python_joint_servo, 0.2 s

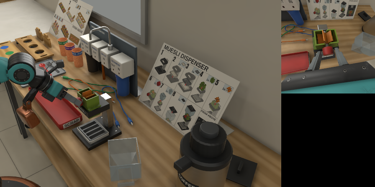R joints 12 -32 127 1 44 156, 471 -82 200, 65 -12 -75, 12 -96 26, 44. Base. Camera 245 -946 835, 42 71 -57, 86 -51 0
arm.servo_j([0.204, -0.565, 2.215, 0.014, 0.769, 2.717])
arm.gripper.move(0.044)
base.move(0.000, 0.000, 0.000)

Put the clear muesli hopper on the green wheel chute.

arm.servo_j([0.283, -0.587, 2.172, 0.073, 0.891, 2.549])
